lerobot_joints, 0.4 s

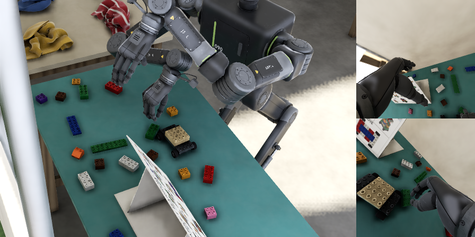R joints 47 33 -71 140 16 -113 85, 332 -95 80, 0 1 -100, 99 -11 0, 6, tips 15 37 125, 24 58 125, 6 58 125, -10 40 66, -21 39 60. L joints 102 1 -60 82 55 -112 67, 500 -59 397, 0 0 -100, -100 0 0, 96, tips 15 12 123, 21 -106 124, 4 -106 125, -13 -107 122, -28 -104 102. Torso joints 260. Base. Camera 1318 796 1341, -57 -45 -69, -68 73 8
{"right_j1.pos": 46.7, "right_j2.pos": 32.7, "right_j3.pos": -71.0, "right_j4.pos": 140.2, "right_j5.pos": 16.3, "right_j6.pos": -113.3, "right_j7.pos": 84.7, "right_grip.pos": 6, "right_thumb_x.pos": 15.1, "right_thumb_y.pos": 37.3, "right_thumb_z.pos": 124.7, "right_index_x.pos": 24.0, "right_index_y.pos": 57.8, "right_index_z.pos": 125.4, "right_middle_x.pos": 6.1, "right_middle_y.pos": 58.0, "right_middle_z.pos": 125.5, "right_ring_x.pos": -9.7, "right_ring_y.pos": 40.0, "right_ring_z.pos": 65.8, "right_little_x.pos": -21.5, "right_little_y.pos": 39.4, "right_little_z.pos": 59.9, "left_j1.pos": 102.4, "left_j2.pos": 1.0, "left_j3.pos": -59.8, "left_j4.pos": 82.2, "left_j5.pos": 55.3, "left_j6.pos": -111.7, "left_j7.pos": 66.6, "left_grip.pos": 100, "left_thumb_x.pos": 15.1, "left_thumb_y.pos": 12.0, "left_thumb_z.pos": 123.1, "left_index_x.pos": 21.1, "left_index_y.pos": -105.7, "left_index_z.pos": 124.2, "left_middle_x.pos": 4.0, "left_middle_y.pos": -106.2, "left_middle_z.pos": 125.3, "left_ring_x.pos": -12.5, "left_ring_y.pos": -106.9, "left_ring_z.pos": 121.6, "left_little_x.pos": -28.1, "left_little_y.pos": -104.4, "left_little_z.pos": 102.2, "t1.pos": 260.4, "forward.pos": 0.0, "left.pos": 0.0, "turn_left.pos": 0.0}

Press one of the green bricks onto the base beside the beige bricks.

{"right_j1.pos": 48.1, "right_j2.pos": 41.7, "right_j3.pos": -71.7, "right_j4.pos": 139.2, "right_j5.pos": 21.3, "right_j6.pos": -92.2, "right_j7.pos": 68.7, "right_grip.pos": 61, "right_thumb_x.pos": 15.1, "right_thumb_y.pos": 7.9, "right_thumb_z.pos": 124.8, "right_index_x.pos": 24.1, "right_index_y.pos": 85.4, "right_index_z.pos": 125.5, "right_middle_x.pos": 6.1, "right_middle_y.pos": 85.3, "right_middle_z.pos": 125.5, "right_ring_x.pos": -9.5, "right_ring_y.pos": 39.8, "right_ring_z.pos": 66.1, "right_little_x.pos": -21.4, "right_little_y.pos": 39.4, "right_little_z.pos": 60.0, "left_j1.pos": 102.4, "left_j2.pos": 1.1, "left_j3.pos": -59.8, "left_j4.pos": 82.2, "left_j5.pos": 55.3, "left_j6.pos": -111.7, "left_j7.pos": 66.6, "left_grip.pos": 100, "left_thumb_x.pos": 15.1, "left_thumb_y.pos": 12.0, "left_thumb_z.pos": 123.1, "left_index_x.pos": 21.1, "left_index_y.pos": -105.7, "left_index_z.pos": 124.2, "left_middle_x.pos": 4.0, "left_middle_y.pos": -106.2, "left_middle_z.pos": 125.3, "left_ring_x.pos": -12.5, "left_ring_y.pos": -106.9, "left_ring_z.pos": 121.6, "left_little_x.pos": -28.1, "left_little_y.pos": -104.4, "left_little_z.pos": 102.2, "t1.pos": 260.4, "forward.pos": 0.0, "left.pos": 0.0, "turn_left.pos": 0.0}
